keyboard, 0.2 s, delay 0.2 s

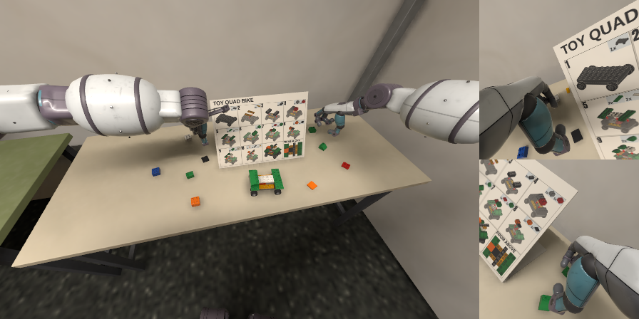R 406 503 598, -4 100 -1, -47 -1 89, 25, tips 24 27 133, 25 90 135, 9 55 93. L -167 474 509, 0 100 1, 49 1 -87, 26, tips 24 -26 133, 25 -90 135, 9 -55 93. Base. Head 6 51. Camera 609, 0 77 63, 100 0 0

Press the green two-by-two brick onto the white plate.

R> d6 f18 w31 e7
